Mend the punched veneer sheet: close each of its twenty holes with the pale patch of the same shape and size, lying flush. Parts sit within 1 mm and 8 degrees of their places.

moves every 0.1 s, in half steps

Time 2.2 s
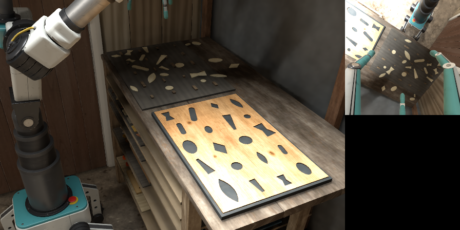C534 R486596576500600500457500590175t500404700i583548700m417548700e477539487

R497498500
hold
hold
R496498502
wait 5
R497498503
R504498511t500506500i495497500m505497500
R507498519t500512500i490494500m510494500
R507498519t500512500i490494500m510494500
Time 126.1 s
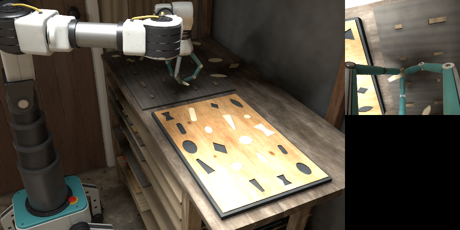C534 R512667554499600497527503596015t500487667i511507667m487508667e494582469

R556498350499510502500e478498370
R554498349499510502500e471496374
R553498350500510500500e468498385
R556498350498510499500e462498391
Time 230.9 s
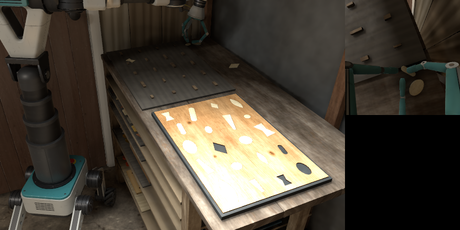C534 R520674677475596487543523587025t500482667i516509668m483510668e501588602

hold
hold
R493504502503500497500
R488512505502498494500
R485518503502498494500
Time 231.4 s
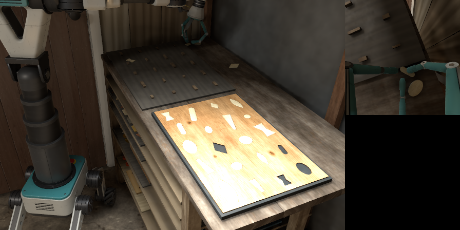C534 R520675678476596488543522587025t500482667i516509668m483510668e501588602

R487518500
R491514495
R494508495
hold
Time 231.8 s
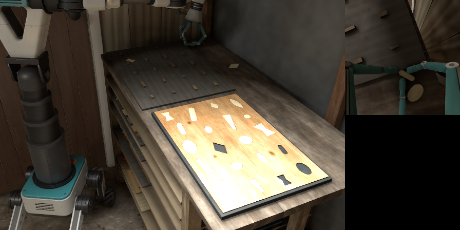C534 R519679678478597488543521588025t500482667i516509668m483510668e501589601

R497498497
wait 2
Rt500505500i495498500m504497500
hold
Rt500505500i495497500m505497500
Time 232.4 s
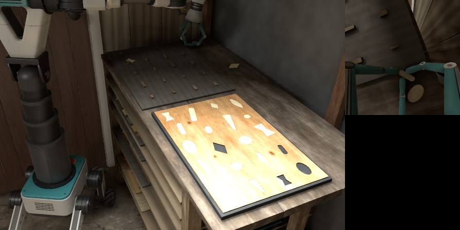C534 R519679678478597488543521588017t500486667i513508668m486507668e501589601

Rt500505500i496497500m505498500
Rt500501500i500500499m501500500
Rt500501498i496498497m504498497
Rt500503497i493497495m506497495
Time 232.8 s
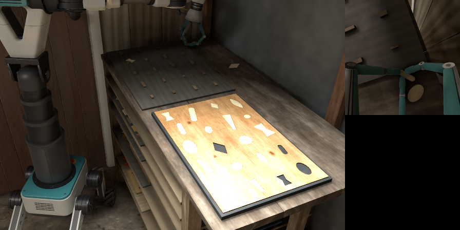C534 R519679678478597488543521588014t500488667i513506668m487507668e501589601

Rt500505496i491496495m509496494
Rt500505498
Rt500504498m508497496
hold
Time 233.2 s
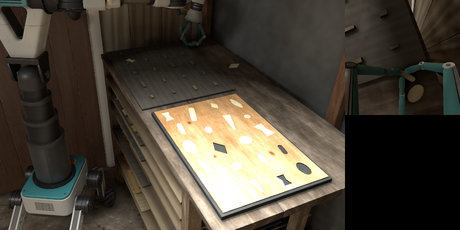C534 R519679678478597488543521588013t500489666i513506667m487506667e501589601

hold
R498486499i492496496
R501472498t500503499i492497496m507498497
R506454490500502500500i493497496
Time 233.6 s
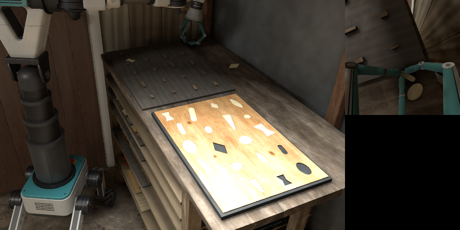C534 R519676678478597488543521588013t500490666i513506667m487506667e501589601

R512440471500506497500t500501500i493498497
R525438432498514496500m506499498
R536442391498522493500e537470390
R547458361498528493500i493499497
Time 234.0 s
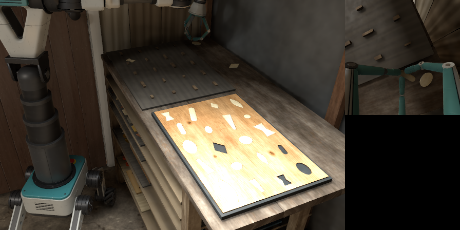C534 R524667666480597489551520583013t500490666i513505667m487506668e506585590

R549472349497530492500m506499497
R550486348495530493500
R550492348495532493500
R550496348498532493500
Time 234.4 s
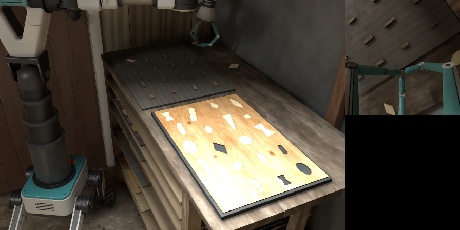C534 R533665640483598491567518572013t500490666i513506667m487506668e510580565

R550496345498532493500e495484371
R550496345498532493500e487488380
R550496348497532495500
R550496348497532495500
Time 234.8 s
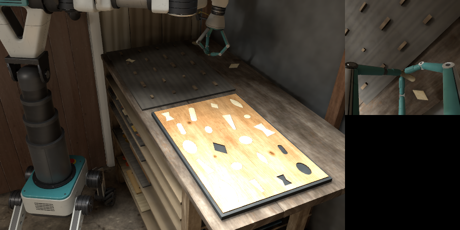C534 R542665614485599493580516558013t500490666i513506667m487506668e508577542

R551496346498532493500
R550496348498532493500e465482403
R550494348499532492500e464488410
R551496349498532493500e462492419
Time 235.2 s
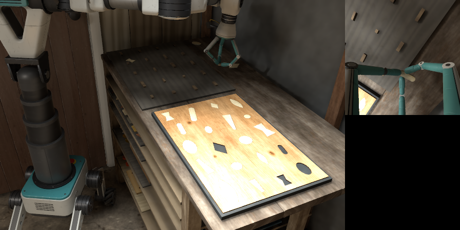C534 R552665588488599495590513541013t500490666i512506667m487506668e502574524

R553496347498532493500
R553496347500532494500i493499497
R550496348501532493500
R550496348501532493500e468498451
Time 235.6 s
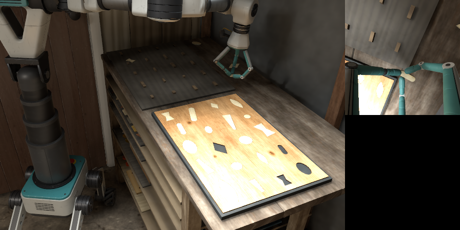C534 R561664562491600497597509523013t500490666i512506667m487506668e495571511

R550496348499532492500e476508461
R551496349501532493500
R551496349501530493500m506500497
R550498348500530494500
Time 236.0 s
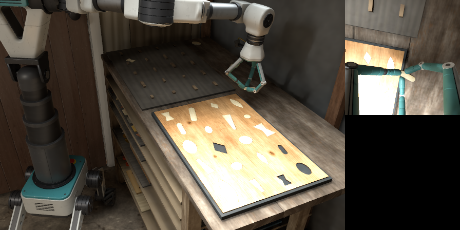C534 R571664536494600500600506505013t500490666i512506667m487506668e489572503

R549498352500526494500
R543498368500520497500
R537498387500512497500i493500497
R527498417
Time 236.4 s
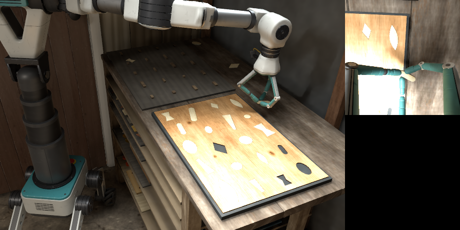C534 R579665513496600501600504493013t500490666i512506667m487507668e489574503

R518498442498504499500i494498497m506498497
R510498464
R504498477
R501498490
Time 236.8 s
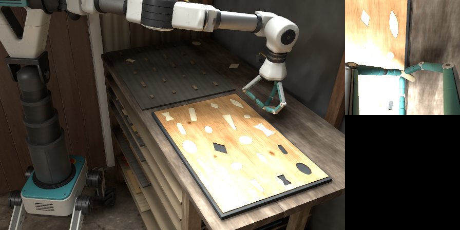C534 R581665506496600501600504492013t500490666i512506667m487506668e491576505

R498498499498500499500
hold
hold
hold
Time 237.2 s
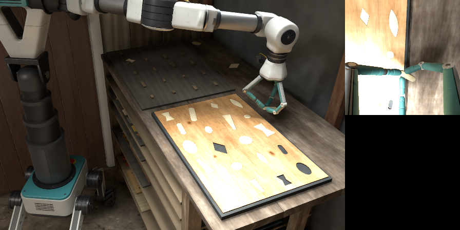C534 R581665506496600500600504492013t500490666i512506667m487506668e491576505

B497499500
Rt500501499 B486496499
B471491498
B458486497
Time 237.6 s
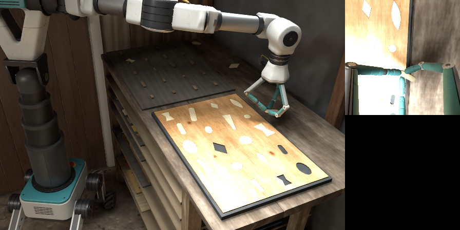C534 R582664498497600500600503491013t500490665i512506667m487506668e492576500

B449483496
B444482495
B445483495
R494494500501500498500 B451485495
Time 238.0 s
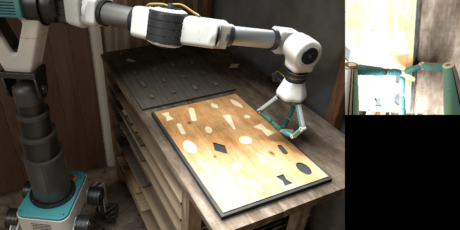C534 R588665471496600500599504490013t500490665i512506667m487506668e497576476

B462489496
B477493498
hold
hold
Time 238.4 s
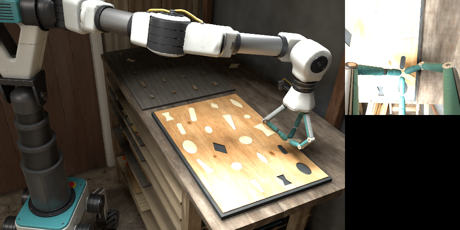C534 R589665462497600501599503490013t500490665i512506667m487506668e498575462

hold
R493498499
hold
hold
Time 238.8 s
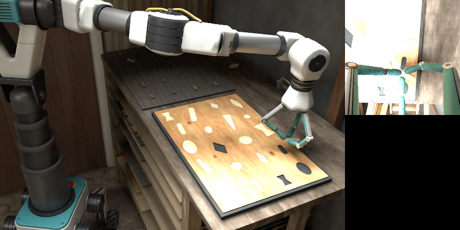C534 R588665462497600501599503490013t500490665i512506667m487506668e498575463

hold
Ri494499497m505498497
hold
Rt500501500
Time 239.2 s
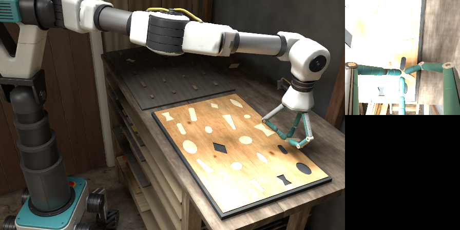C534 R589665462497600501599503490013t500490665i512506667m487506667e498576463

hold
hold
R496488502
R496478502500502500500
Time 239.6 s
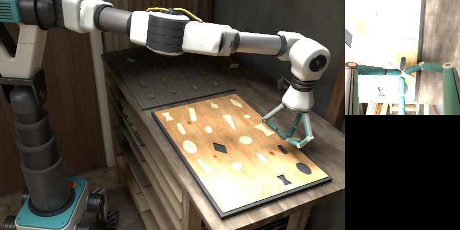C534 R589664462497600501599503490013t500490666i512506667m487506667e498575463

R496470505500510500500
R496468505500522500500t500501499
R495476509500544500500
R492486509498566499500
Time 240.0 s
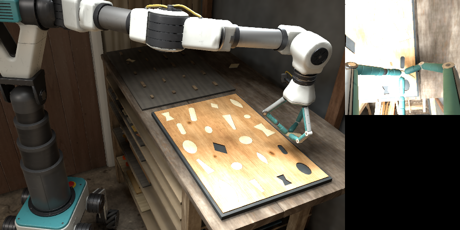C534 R589660463497600501596503473013t500490665i512506667m487506667e498573463

R490494512498580499500
R490502512500584500500
R491528513500572500500
R494552510500560500500
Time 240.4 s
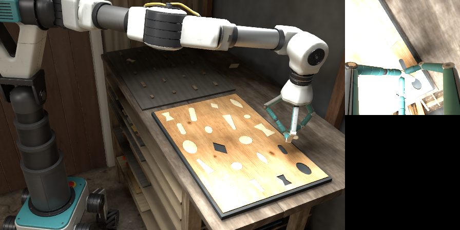C534 R588662465498600502574503433013t500490665i512506667m487506667e496572461

R494548510500560500500
R492528512501570498500
R492508512501572498500
R491504511500564500500
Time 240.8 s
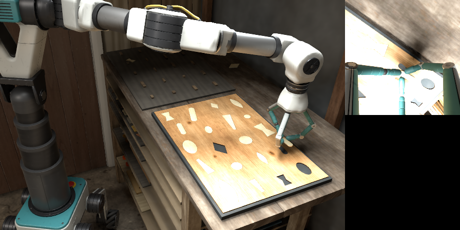C534 R587668466499600503543503410013t500490665i512506667m487506667e496573461

R492512509500546500500
R493520508500528500500
R495522506500514500500
R496516505i495499498
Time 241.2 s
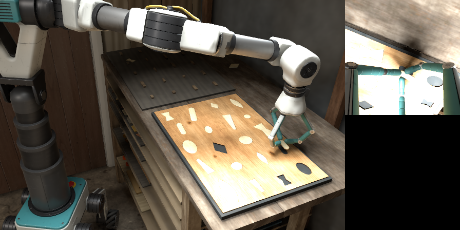C534 R587671467499600503526503404013t500490665i512506667m487506667e496573461

R496508505
hold
Rm506499498
hold
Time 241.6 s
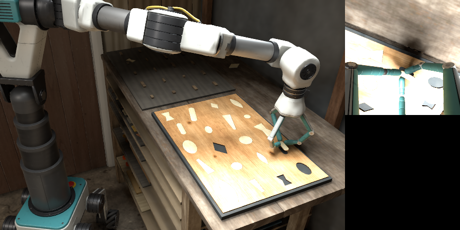C534 R587672468499600503526503404013t500490665i512506667m487506667e497574461

R497498500
hold
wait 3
R496498505
hold
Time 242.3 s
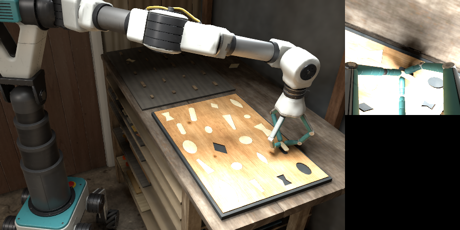C534 R587672467499600503526503404013t500490665i512506667m487506668e497574461

R496498505
hold
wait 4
R498504506500502500500
R499510507
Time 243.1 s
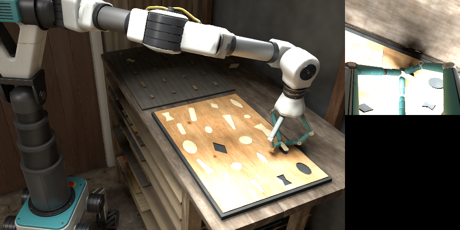C534 R587673468499600503526503403013t500490665i512506667m487506668e497574461

R499514507500502500500
R498514506500502500500
R497510503
R496506502
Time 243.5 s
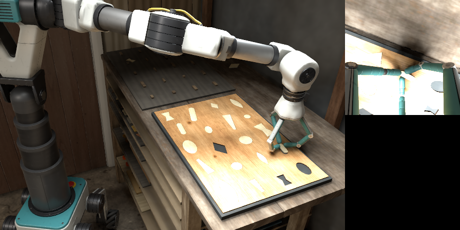C534 R587676469499600503525503403013t500490665i512506667m487506668e498575462

hold
hold
Ri494499498m506498497
R496498502
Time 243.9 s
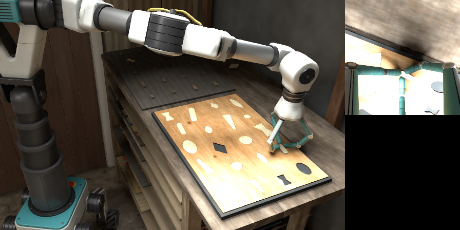C534 R587676469499600503525503403013t500490665i512506667m487506668e498576463

hold
hold
Ri497499499m503499499
Rt500500501i499500500m501500500
Rt500499500i501501500m499501500
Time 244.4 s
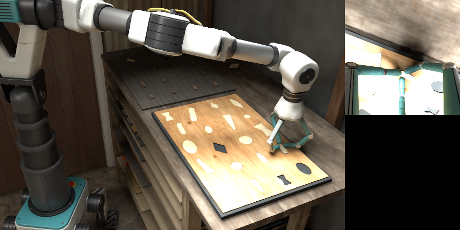C534 R587676469499600503525503403013t500490665i512506668m487506668e498576463

Rt500498500i502501500m498501500
Rt500497500i503501500m497501500
R496496502t500497500i502501500m497501500
Rm498501500
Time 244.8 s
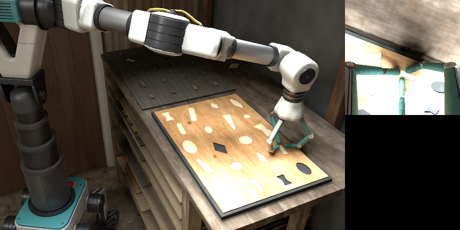C534 R587676469499600503525503403018t500487666i515507668m484507668e498576463

Rm499501500
Rt500498501m501500500
R496494502i500501500m502500500
Rt500498502
Rm501501500
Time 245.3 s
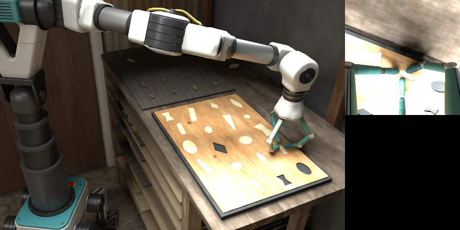C534 R587676469499600503525503403021t500484667i515508668m485508668e497575462

Rt500499501
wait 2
R496486502t500494500i504503500m495502500
R496474505t500489500i509506500m491505500
R495464524500498500500t500489500i510506500m490506500
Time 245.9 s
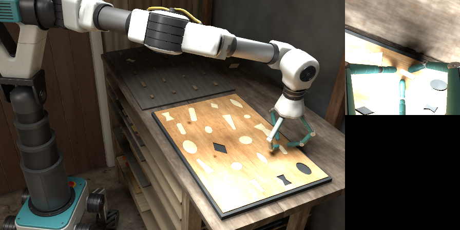C534 R587673469499600503525503403037t500475668i521512668m479512668e497575462

R492460552500496500500t500493500
R488466593500492500500
R484474629500490500500
R481484653500488500500
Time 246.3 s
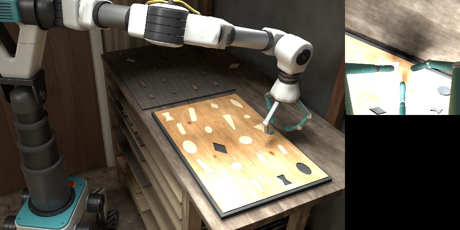C534 R586668485499600503529503404047t500470668i526515668m474515668e497570463

R480490660500488500500
R482494662500488500500
R482496662500488500500
R482498662500488500500e542516565
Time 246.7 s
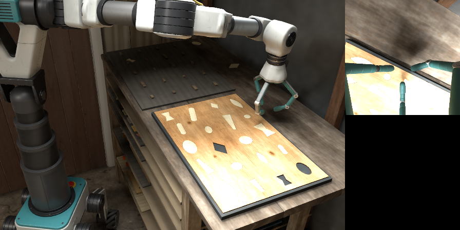C534 R583667512499600502536503407047t500470668i526515668m474515668e502568470

R480498660502488501500
R482496662503488500500
R480496660502488501500
R480498660500486500500
